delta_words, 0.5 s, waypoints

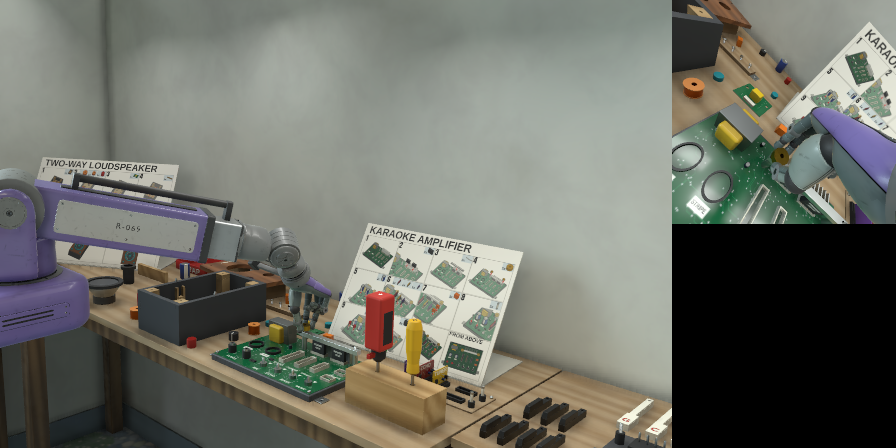R -56 571 1609, -2 100 0, 55 1 83, 17, tips 14 31 122, 25 62 123, 6 64 123, -8 28 67, -16 31 58. Base. Camera 646, 1 21 98, 100 -3 0

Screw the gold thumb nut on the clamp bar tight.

R away 1 cw 29 tipright 1 close 15t503514495i498492498m500493497r500500496l500501500 B500500500
